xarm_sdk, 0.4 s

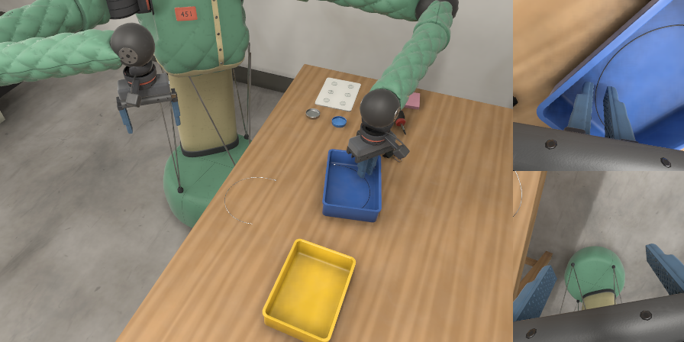R 608 -203 197, 0 0 -100, -5 -100 0, 104. L 770 304 32, 0 0 -100, 15 -99 0, 14. Camera 1433 -161 841, -67 17 -72, 27 96 -3
right.set_servo_cartesian([608.2, -203.4, 196.5, 179.9, 0.2, -2.8])
right.set_gripper_position(803)
left.set_servo_cartesian([769.9, 303.8, 31.7, 179.9, -0.1, 8.6])
left.set_gripper_position(108)

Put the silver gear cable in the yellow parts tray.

right.set_servo_cartesian([627.3, -151.0, 167.0, 180.1, 0.1, -23.5])
right.set_gripper_position(572)
left.set_servo_cartesian([770.2, 303.5, 98.1, 180.0, -0.1, 8.6])
